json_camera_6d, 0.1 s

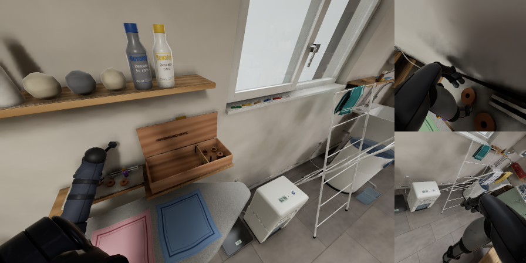R 584 146 33, 0 83 56, 44 -51 74, 96, tips 15 -12 123, 21 106 124, 4 106 125, -13 107 122, -28 104 102. L -496 233 646, -4 82 57, 98 15 -16, 45, tips 15 -17 124, 24 -77 125, 6 -77 125, -10 -40 66, -21 -39 59. Base. Head 26 34. Camera 1581, 0 -83 -56
{"right": {"position": [0.584, 0.146, 0.033], "rotation": [-0.900, -0.246, 0.360, 0.436, -0.507, 0.743], "gripper": 0.096, "thumb": [0.015, -0.012, 0.123], "index": [0.021, 0.106, 0.124], "middle": [0.004, 0.106, 0.125], "ring": [-0.013, 0.107, 0.122], "little": [-0.028, 0.104, 0.102]}, "left": {"position": [-0.496, 0.233, 0.646], "rotation": [0.216, -0.550, 0.807, 0.976, 0.152, -0.157], "gripper": 0.045, "thumb": [0.015, -0.017, 0.124], "index": [0.024, -0.077, 0.125], "middle": [0.006, -0.077, 0.125], "ring": [-0.010, -0.040, 0.066], "little": [-0.021, -0.039, 0.059]}, "base": [0.000, 0.000, 0.000], "head": [0.451, 0.599]}

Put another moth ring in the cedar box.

{"right": {"position": [0.584, 0.146, 0.033], "rotation": [-0.900, -0.246, 0.360, 0.436, -0.507, 0.744], "gripper": 0.096, "thumb": [0.015, -0.012, 0.123], "index": [0.021, 0.106, 0.124], "middle": [0.004, 0.106, 0.125], "ring": [-0.013, 0.107, 0.122], "little": [-0.028, 0.104, 0.102]}, "left": {"position": [-0.496, 0.242, 0.653], "rotation": [0.217, -0.550, 0.806, 0.975, 0.153, -0.158], "gripper": 0.045, "thumb": [0.015, -0.018, 0.124], "index": [0.024, -0.077, 0.125], "middle": [0.006, -0.077, 0.125], "ring": [-0.010, -0.040, 0.066], "little": [-0.021, -0.039, 0.059]}, "base": [0.000, 0.000, 0.000], "head": [0.449, 0.600]}
